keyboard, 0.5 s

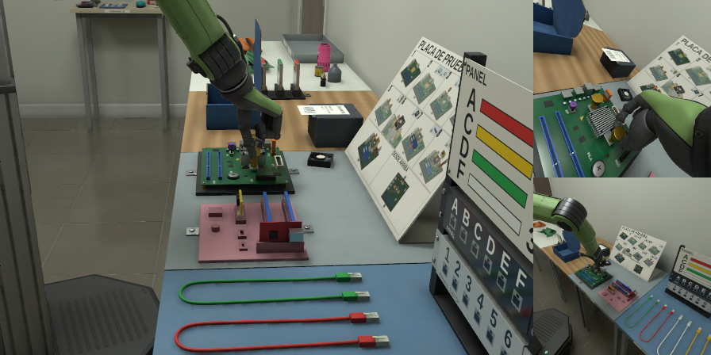R -14 402 1096, -3 100 1, 82 2 58, 3, tips 4 33 125, 27 58 125, 6 44 73, -10 41 65. Base. Camera 1273, 1 39 92, 100 -2 0

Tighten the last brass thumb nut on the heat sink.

> z6 thumb -11 -14 1 index 5 16 3
